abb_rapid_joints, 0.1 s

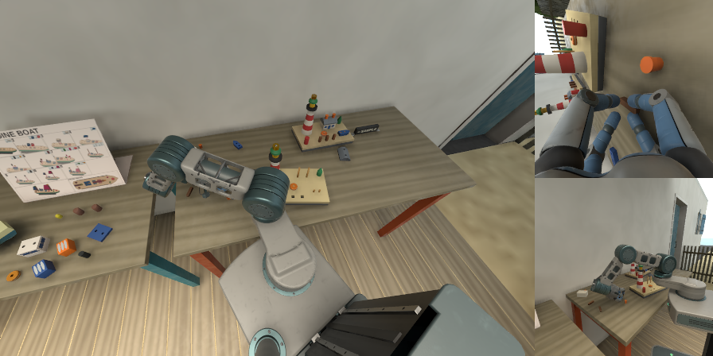R joints 12 -52 67 85 68 61 -41, 512 -35 27, -24 -79 -57, 80 18 -58, 25, tips 0 -22 157, 22 0 157, 0 22 157, -21 0 157. Torso joints 591. Base. Head -35 54. Camera 0 121 753, 48 -34 -81, -58 -82 0
MoveAbsJ [12.0,-52.0,67.1,84.8,68.0,61.0,-40.6], vmax, fine, tool0;
g_MoveTo 24.6;
Set_thumb [0.0,-22.1,157.2];
Set_index [21.8,0.0,157.3];
Set_middle [0.0,21.5,157.5];
Set_ring [-21.3,0.0,157.4];
Set_torso [590.8];
Set_base [0.0,0.0,0.0];
Set_head [-35.3,54.3];

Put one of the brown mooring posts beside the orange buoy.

MoveAbsJ [12.1,-52.1,67.0,84.8,68.0,61.0,-40.6], vmax, fine, tool0;
g_MoveTo 14.6;
Set_thumb [0.0,-16.1,157.2];
Set_index [16.8,0.0,157.3];
Set_middle [0.0,16.5,157.5];
Set_ring [-16.3,0.0,157.4];
